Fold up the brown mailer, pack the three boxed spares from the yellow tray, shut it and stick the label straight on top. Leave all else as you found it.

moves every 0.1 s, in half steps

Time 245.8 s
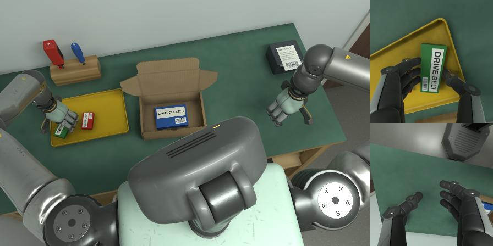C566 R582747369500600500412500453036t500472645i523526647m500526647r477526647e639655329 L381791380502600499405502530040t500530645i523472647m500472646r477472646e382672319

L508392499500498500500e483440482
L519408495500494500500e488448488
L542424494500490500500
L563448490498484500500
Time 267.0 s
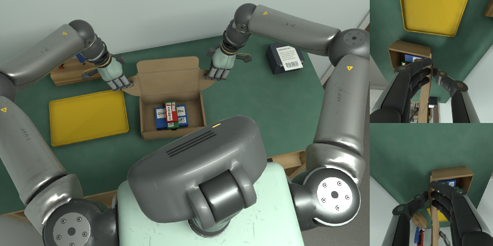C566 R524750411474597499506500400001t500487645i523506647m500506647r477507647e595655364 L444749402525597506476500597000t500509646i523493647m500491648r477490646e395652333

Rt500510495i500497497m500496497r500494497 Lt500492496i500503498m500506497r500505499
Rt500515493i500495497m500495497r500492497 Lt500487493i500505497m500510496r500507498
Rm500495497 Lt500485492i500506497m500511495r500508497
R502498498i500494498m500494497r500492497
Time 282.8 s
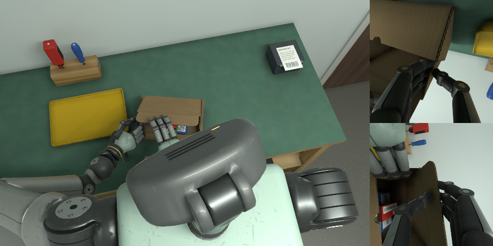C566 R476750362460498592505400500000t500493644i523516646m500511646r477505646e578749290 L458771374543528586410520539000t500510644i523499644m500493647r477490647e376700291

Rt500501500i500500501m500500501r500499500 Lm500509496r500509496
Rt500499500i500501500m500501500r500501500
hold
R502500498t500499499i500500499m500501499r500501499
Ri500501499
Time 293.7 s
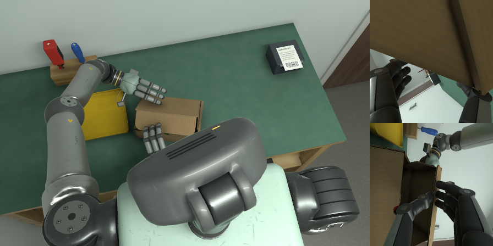C566 R472764361474486596477405480000t500498642i523517646m500515646r477513646e558749278 L474770400589539476478583552089t500555644i523448646m500448646r477449647e420694341

R498504512494506499500t500504498i500498499m500497499r500498499
R501508508490504502500t500500499i500501500m500500501r500499500
R505510505486502502500t500499500m500501500r500499500 Lt500494501
R507508505486500500500i500501500r500499500
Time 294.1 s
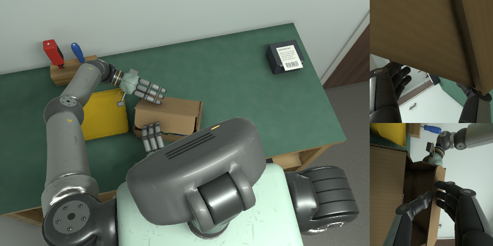C566 R471766362477492597477404486004t500495643i523518646m500517647r477516646e556749277 L473770400589539476478583552089t500555644i523448646m500448646r477449647e420694341

R507508505488500500500t500500499i500502500r500499499 Lt500494501
R507510505486500502500t500499499i500504500m500502500r500500499 Lt500493502
R507508503478500503500t500491500i500507501m500506500r500503500 L503500491500502502500i500501501
R505504503468500505500t500481501i500509501m500509500r500506500 L505500491502502502500
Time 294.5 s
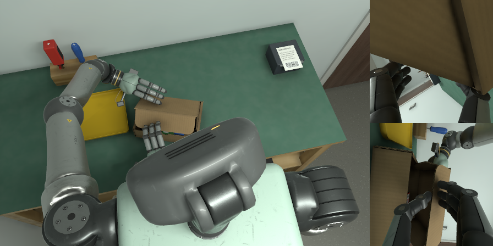C566 R472767362477502597478402497011t500492643i523522646m500521647r477523646e558749276 L473770400589540476478582553088t500555645i523447646m500448646r477449647e420694341

R505502503464500505500t500479500i500506500m500508499r500505500 L505500491502502502500t500493501
R504502501464500503500t500487501i500502500m500503500r500504500
R505500503468500503500t500496501m500499500
R503498506472498504500i500498500m500497500r500500501 L505500491502502500500t500494500
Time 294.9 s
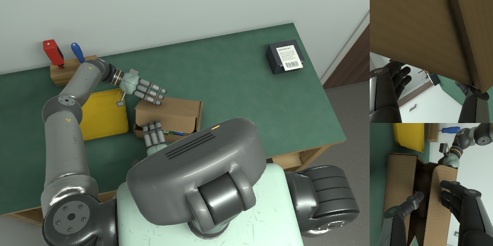C566 R472768362477525594481404521034t500475644i523527647m500527646r477529646e558749273 L473770399588541476477581554088t500554646i523447647m500448646r477449647e419693341

R503498506472498504500i500498500m500496500r500499501e497500507
R505498507472500504500i500497500 Li500503500
R503498508474500504500i500497500m500497500r500499502 L505500491502502502500
R503498506476500504500i500497500
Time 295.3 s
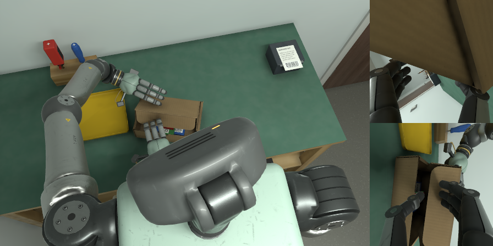C566 R472768363476541588483409538029t500476645i523524647m500523646r477527646e557749273 L473770399588541476478580555087t500554645i523447647m500448646r477449647e419692341

R505498505478500503500 Lt500494499i500503500
R505500505478500503500 L505500493500502500500i500503500
R505500505486500500500
Lt500494500i500503500
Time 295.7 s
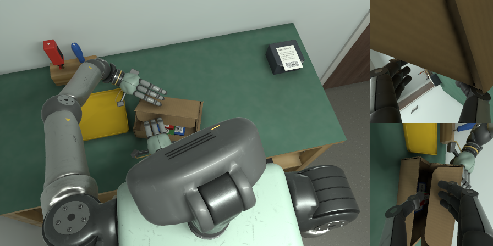C566 R472768363475551582485414549028t500476645i523522647m500522646r477525647e554748272 L473770399587542475478580556087t500553645i523447646m500448646r477449647e419692341

hold
hold
R504512499r500502501 L504500489507504505500i500504500
R504524497r500503501 L504502487515506508500t500495501
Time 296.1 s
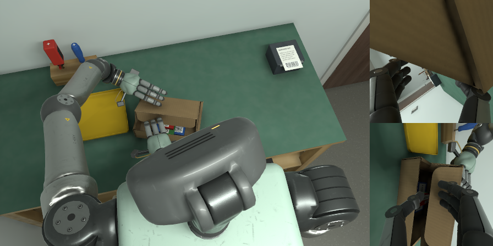C566 R472768363475552582484415550028t500476645i523522647m500522646r477524646e554748272 L473770399587543475478578558087t500553644i523447646m500448646r477449647e418691342

R504528497 L506504485517508507500i500504501
R504526497 L506504487517508507500
R504522497r500504501 L506506487520508509500
R504518497r500505501 L506506485520506509500
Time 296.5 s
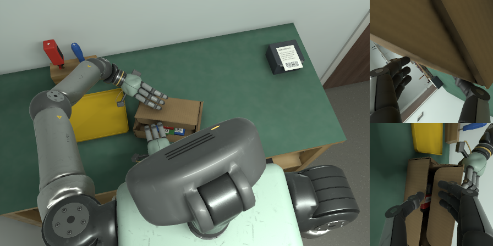C566 R472774361475552582484415550028t500476645i523522647m500522646r477523646e555748271 L474771397583551477477568569087t500553645i523448647m500448646r477449647e413686341

R502516498r500506502 L504504487513504506500
R502514498r500508502 Lt500496500
Rr500508502 Lt500497500
Rr500508502 Li500501500
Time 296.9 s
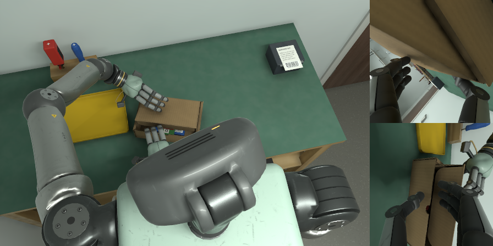C566 R472777360475552582484415550028t500476645i523522647m500522646r477524646e556748271 L474772397581555478477564573086t500553645i523449647m500448646r477449647e411683341

Rr500508502
R505500503
R504498501 Lt500497500
R511486490r500508501 L505504491505502503500i500500501
R519474479r500508501 L504506489511504504500t500498500
R524466472 L504508487517504505500i500501500
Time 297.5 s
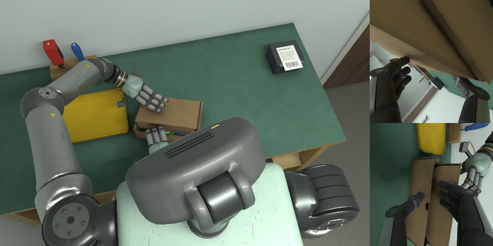C566 R473775358475553581484415550028t500476645i523522647m500522646r477525647e557748268 L474772396580556479477561576085t500552645i523448647m500448646r477449647e410682341

R522466474r500509501e515500490 L506510485522504509500i500501500
R516480483 L504510487524504509500t500500501
Rr500498500 L504508489524504509500t500501500
R502498498r500493499 L502510490524504509500t500502500
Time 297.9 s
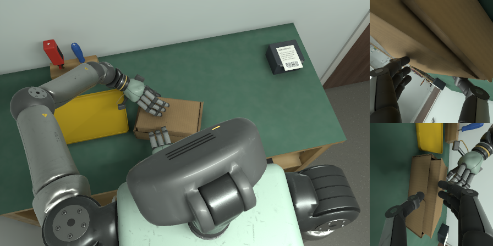C566 R476770354475553581484415550028t500476645i523522647m500522646r477533648e560748267 L474774394576563486476547585086t500552645i523448647m500448646r477449647e406678339

Rr500491499 L503508491523502507500
Rr500493499 L501506494519500505500
Rr500495500 L501506494515500506500
Rr500497500 L503506493515502504500
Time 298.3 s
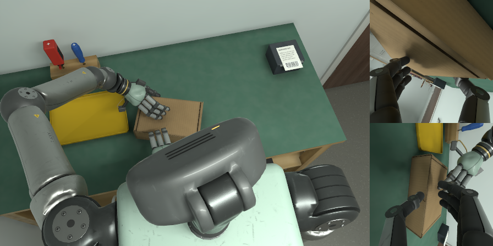C566 R476770354475553581484415550028t500476645i523522647m500522646r477524647e559748267 L474776394573568494475534591087t500553645i523448647m500448646r477449647e402676337

L503504493512502502500
L501504496509500503500
hold
hold
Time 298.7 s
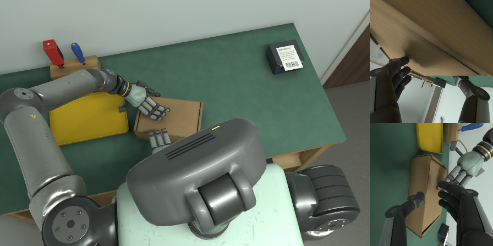C566 R476770354475553581484415550028t500476645i523522647m500522646r477522647e559748267 L474776393573569498476529593087t500553645i523447646m500448646r477449647e401675336

Rm500501500
Rt500493503i500511503m500508503r500511503
Rt500476505i500538503m500524505r500537503
Rt500463503i500564492m500539502r500563492 Li500503501
Rt500459498i500560485m500542497r500560485
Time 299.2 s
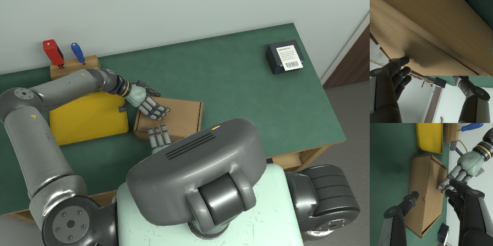C566 R476770354475553581484415550069t500457650i523558650m500544651r477557650e559748267 L474776393573569498475529592087t500553645i523447646m500448646r477449647e401675336

Rt500469496m500530495r500539484
Rt500482496
Rt500489497i500508494r500512491 Li500503501
hold
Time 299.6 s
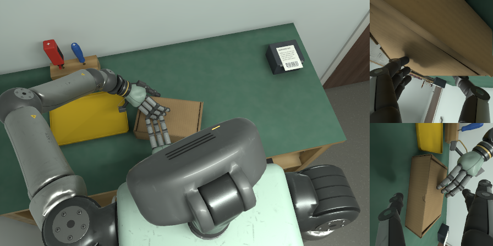C566 R476770354475553581484415550126t500428646i523596635m500573647r477597634e559748267 L474776393573569497475529592087t500553645i523447646m500448646r477449647e401675336

R506494499t500499499i500507494m500498500 L499500496t500499500i500504501m500502501r500500499
R531474501t500504499m500494500 L488474504t500495500i500506500m500506500r500504500
R555454506t500508499m500492500 L474444512t500492500i500509500m500509500r500507500
R571456515502502502500t500509499m500491500 L463428510t500489500i500510500m500511500r500510500
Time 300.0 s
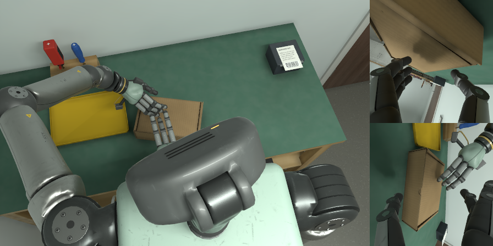C566 R482765355475553581484415550120t500430645i523602630m500568647r477602629e563748266 L471770395572569498475528593078t500550645i523453647m500453647r477452647e398671335

R575466527502506502500t500510500m500490500 L456428501i500511500m500511500r500511500
R578474537504508501500t500509500m500489500 L451430497t500494500i500511500m500511500r500512500e466462475
R577478539506508501500t500507500m500489500 L453436499t500495500i500511500m500512500r500512500e470474474
R577478541506506501500t500506500m500489500e557500528 L471462498t500493500i500511500m500512500r500512500e484490486
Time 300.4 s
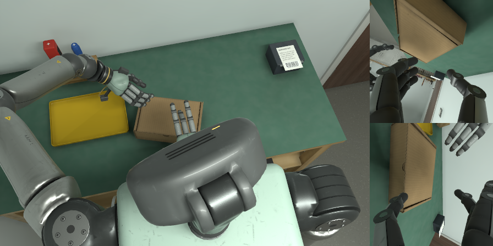C566 R498759362478550584487413548096t500441645i523603629m500555647r477602629e574748268 L460755395572569499475528593057t500541645i523466647m500467647r477466647e391662329

R579478540504506501500t500506500m500489500e557498530 Lt500491500i500512500m500512500r500512500
R579478542504508501500t500507500m500489500e559494527 L504498499t500489500i500506500m500505500r500505500
R579482540506508501500t500508500m500489500e563488527 Lt500488500i500506500m500505500r500505500
R583488540508502501500t500509500m500488500 L502498498t500494500i500501500m500501500r500501500
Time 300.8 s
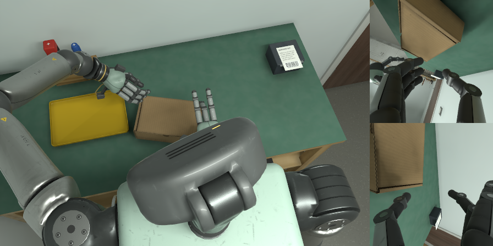C566 R513755371482547586490412546079t500446645i523603629m500543647r477602629e588747274 L459754395572569498475528593039t500533645i523475647m500476647r477475647e390662329

R589492539509494503500t500509500m500488500 Lt500496499i500505499m500505499r500505499
R593496540509492505500t500509500m500488500 Lt500498500i500502500m500502500r500502500
R595496542509492505500t500509500m500488500 Lt500495500i500502500m500501500r500502500
R593498542507492503500t500508500m500488500 Lt500495499i500502500m500501500r500502500
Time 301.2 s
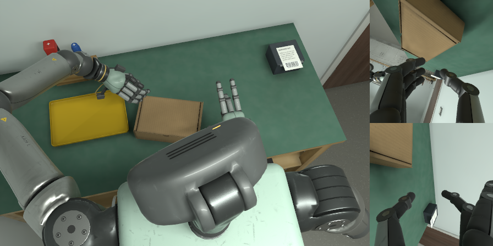C566 R533753380478542588491409541055t500456646i523603629m500529647r477602629e619733283 L459754395572569498475528593030t500527645i523479647m500479646r477478647e390662329

R593498540507492503500t500509500m500493500 Lt500490497i500505499m500505499r500505499
R591498539509492503500t500510499m500494499 Lt500498500i500499500m500499500r500501500
R591496541509492503500t500512499m500496499e578390533 Li500499500m500498500r500499500
R591498541507492503500t500512500m500497500
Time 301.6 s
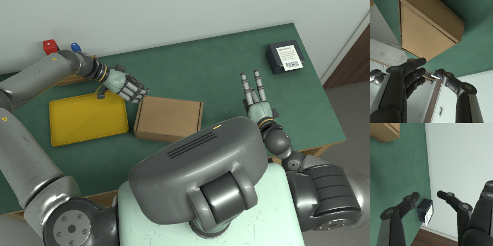C566 R556753391472536589490407534033t500468645i523603629m500519646r477602629e641709290 L460754395572569498475528593024t500522644i523480646m500480646r477480646e390662329

R595498542509492505500t500512500 Li500499500
R593500540509492505500t500502499m500497499
R593504540509492503500t500508497i500498502m500486495r500498502
R591506541508492501500t500503500i500500499m500500501r500500499
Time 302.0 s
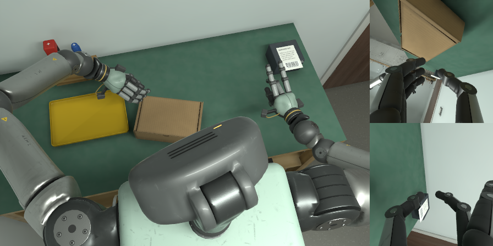C566 R577753401465529589491404528019t500477644i523602629m500513645r477602630e648691293 L460754395572569498475528593026t500522645i523479646m500479646r477479646e390662329

R589508541507494503500t500503501m500504502
R592508543507494503500t500502501i500501499
R591510541508492501500m500503500r500502498
R591510541509492503500t500502500m500501500r500502498
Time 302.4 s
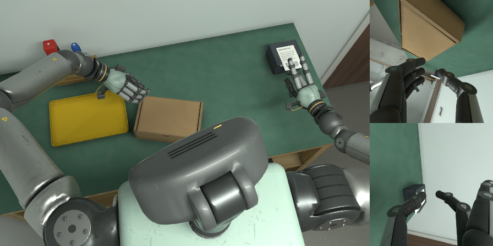C566 R597755411460524588491403522019t500480645i523600632m500517647r477599633e649688295 L460754395572569498475528593026t500522645i523479646m500479646r477479646e390662329

R591510541509494503500i500504497
R591510541508494501500
R585510538506494501500i500502498r500502498
R550506521504496501500
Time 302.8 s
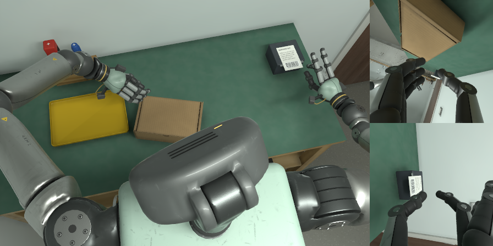C566 R617758420454518587492402516018t500481645i523603629m500517647r477597634e646695297 L460754395572569498475528593026t500522645i523479646m500479646r477479646e390662329

hold
hold
R497496496
hold
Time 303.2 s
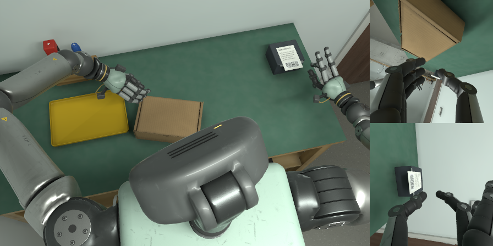C566 R619758421454517587492401515018t500481645i523603629m500517647r477596635e646696297 L460754395572569498475528593026t500522645i523479646m500479646r477479646e390662328

hold
R498498498 L498500498
R496498499
R496496499
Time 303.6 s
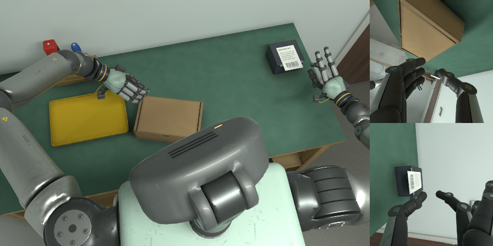C566 R619758421454517587492401515018t500481645i523603629m500517647r477596635e646696297 L460754395572569498475528593026t500522645i523479646m500479646r477479646e390662329

hold
hold
L498498498
R495520507
R485560522
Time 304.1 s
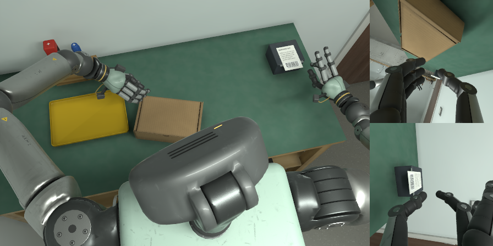C566 R618760422454517587492402515018t500481645i523603629m500517647r477596635e645698298 L459754395572569498475528593026t500522645i523479646m500479646r477479646e390662329

R479580534
R476576538
R475558536
R479532532
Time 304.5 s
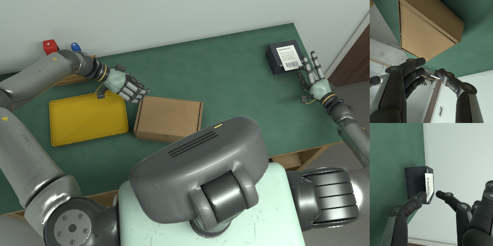C566 R614776430454517587492401515018t500481645i523603629m500517647r477596635e633714306 L459754395572569498475528593026t500522645i523479646m500479646r477479646e390662329

R482514529
R482504529
R485500522
hold
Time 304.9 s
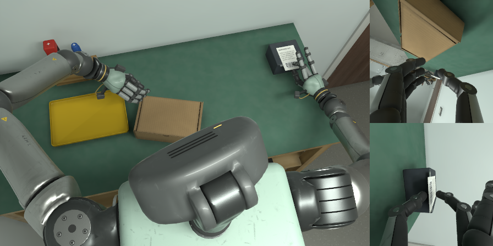C566 R610779437454517587492401515018t500481645i523603629m500517647r477596635e628717312 L459754395572569498475528593026t500522645i523479646m500479646r477479646e390662328

hold
L499498496
Rt500503500m500496500r500507494
Rt500505500m500495500
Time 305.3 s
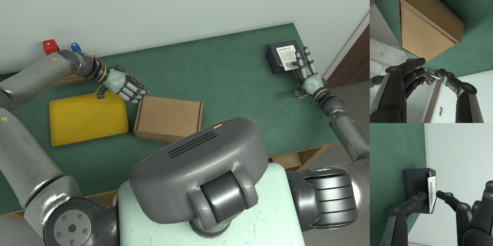C566 R610779437454517587492401515017t500482645i523603629m500516647r477597634e628717312 L459754395572569498475528593026t500522645i523479646m500479646r477479646e390662328

Rm500495500
Rt500505500m500494500
Rt500505500m500495500
Rm500494500
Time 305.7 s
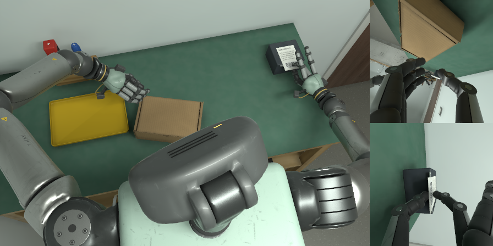C566 R610779437454517587492402515006t500487645i523603629m500511647r477601631e628717312 L459754395572569498475528593026t500522645i523479646m500479646r477479646e390662328

Rt500505500m500494500
Rt500505500
Rt500505500m500499499
Rt500503498i500499501m500493496r500501499
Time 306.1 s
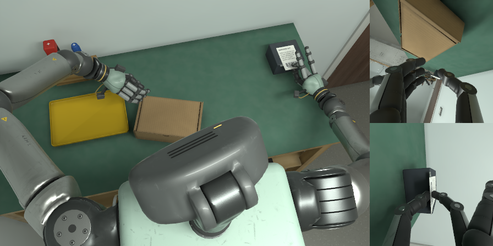C566 R610779437454517587492401515000t500491645i523603629m500507648r477601631e628717312 L459754395572569498475528593026t500522645i523479646m500479646r477479646e390662328

Rt500506496i500494505m500486493r500498502
Rt500508495m500481491r500494505
Ri500494505m500483492r500492506
Rt500509496i500494505r500492506
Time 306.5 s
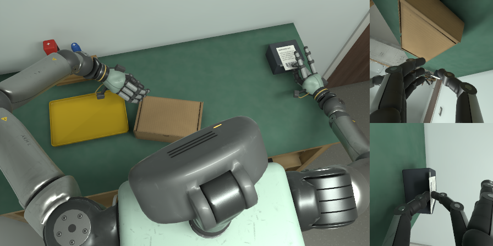C566 R610779437454517587492401515000t500491644i523597634m500505646r477596635e628717312 L459754395572569498475528593026t500522645i523479646m500479646r477479646e390662328

Ri500494505r500493505
Ri500493505r500493504
R499498494
Rr500495503
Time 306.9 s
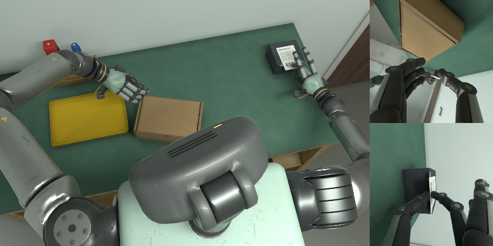C566 R610779437454517587492401515000t500491644i523590639m500505646r477587641e628717312 L459754395572569498475528593026t500522645i523479646m500479646r477479646e390662328

Ri500496502r500494503
hold
R499496494i500496502r500496502 L499498496498500500500
R501480492i500495503r500496502 L502500498486492502500
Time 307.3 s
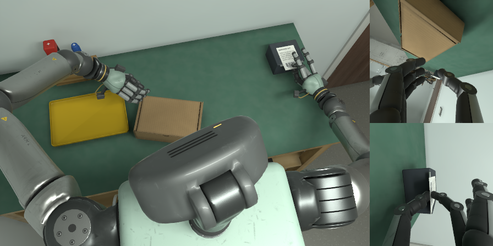C566 R610778437454517587492401515000t500491644i523585642m500505646r477581644e628717312 L459754395572569498475529592026t500522645i523479646m500479646r477479646e390662329

R506460485 L504502497476484504500
R512440474e545456475 L508502497470480505500
R517424467 L508502497468480505500
R518418461 L506502499468480505500
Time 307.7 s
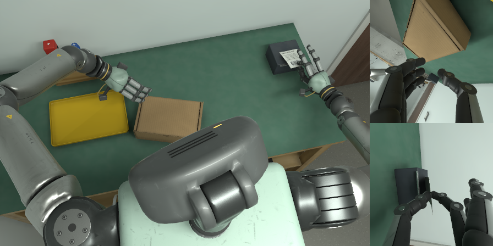C566 R612769433454518587492402516000t500492644i523582644m500504646r477579645e638708306 L461755395571571494464544582026t500522645i523479646m500479646r477479646e393663331

R510420460 L504504499468480505500
R466444465500502500500 L504504497468480505500
R420474470500506500500 L506504497470480505500
R400490471500508500500 L504504499470480503500
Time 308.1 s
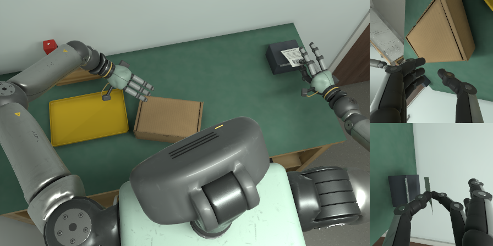C566 R606756425456518588492402516000t500492644i523581644m500504646r477578645e645697299 L462756395569571487449561560026t500522645i523479646m500479646r477479646e396665334

R400492471500506500500 L504504499470480503500
R400492471500506500500e492518499 L506504497468480505500
R400492471500506500500e488526502 L506504497468480505500
R400492471500508500500e482536501 L506502497470480505500
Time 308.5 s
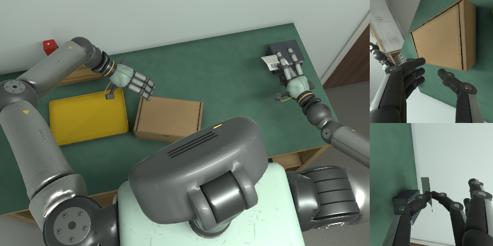C566 R587755420461518590493402517000t500492644i523581644m500504646r477578645e644700298 L463757395569570482440570539026t500522645i523479646m500479646r477479646e401668337

R400492471498508500500e476546500 L504502497472482504500
R398490471498506500500 L504502497482488503500
R400492471500506500500
R402492470500508500500
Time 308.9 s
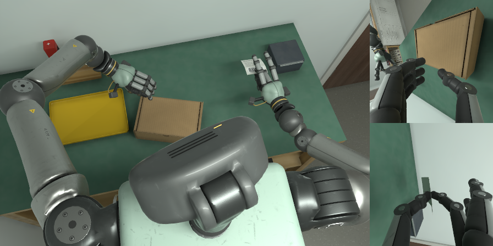C566 R562754413466520592494402519000t500492644i523581644m500504646r477578645e637712297 L464758395570568479435573520026t500522645i523479646m500479646r477479646e403670339

R404494470498508500500
R404494466498506498500
R405498460500506498500e431568496
R410500455500508500500e424568491
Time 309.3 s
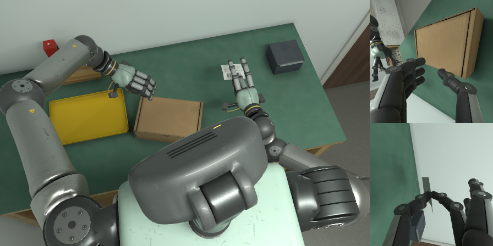C566 R542753406471521593494402520000t500492644i523581644m500504646r477578645e624727296 L464757395570568479435573520026t500522645i523479646m500479646r477479646e403670339

R413500449498508500500
R417502444498508500500
R414504440500508500500
R416504442500506498500
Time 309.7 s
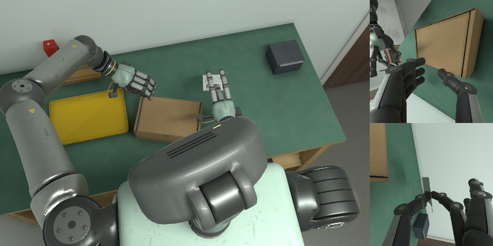C566 R522754394476522595496402521000t500492644i523581644m500504646r477578645e605741290 L464758395570568479435573520026t500522645i523479646m500479646r477479646e403670339

R416504442498506498500
R418504442500508500500e400534471
R416506440500508500500
R416506442498508498500
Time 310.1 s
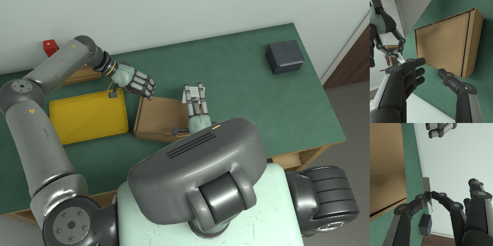C566 R504755382481522596496403522000t500492644i523581644m500504646r477578645e583748282 L464758395570568479435573520026t500522645i523479646m500479646r477479646e403670339

R418504442498506498500m500486493r500499500
R416504440498506500500
R425504445498506500500
R454500467500504500500
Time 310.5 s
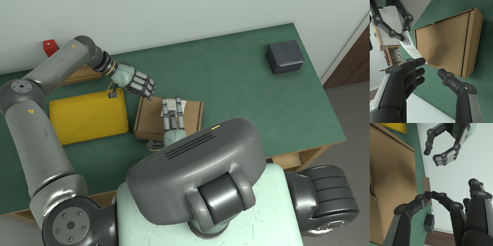C566 R487756371486524596497403524000t500492644i523581644m500505646r477577645e562749273 L464758395570568479435573520026t500522645i523479646m500479646r477479646e403670339

R486500488
hold
hold
hold
